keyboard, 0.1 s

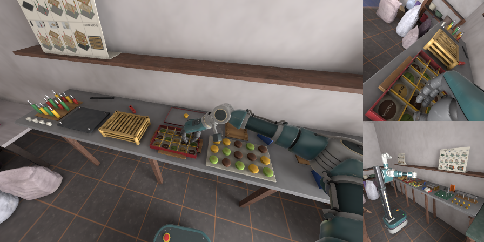R 39 499 356, -8 100 4, -98 -8 17, 14, tips 15 32 125, 23 61 125, 6 61 126, -10 41 64, -22 39 58. Base. Head 9 46. Camera 543, 0 72 70, 100 0 0

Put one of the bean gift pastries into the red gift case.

> r5 ring 0 0 1
